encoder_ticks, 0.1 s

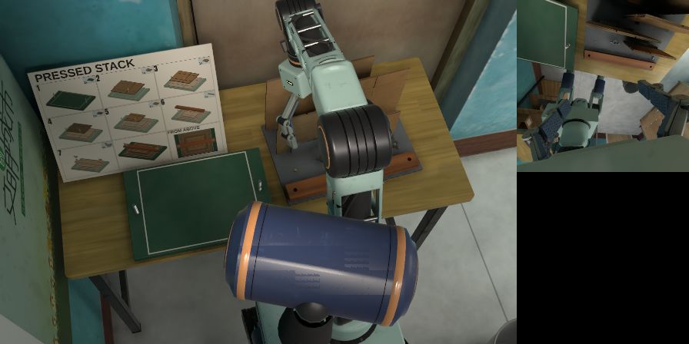R joints -10 14 -10 101 -6 84 -30, 395 -33 1032, -30 -15 -94, 51 -86 -3, 138. Torso joints 291. Camera -247 237 2163, 44 -10 -89, -21 -98 0
1935,2203,1930,3195,1976,2999,1709,138,291

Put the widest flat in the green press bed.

1833,2197,1872,3200,1817,2959,1544,138,291
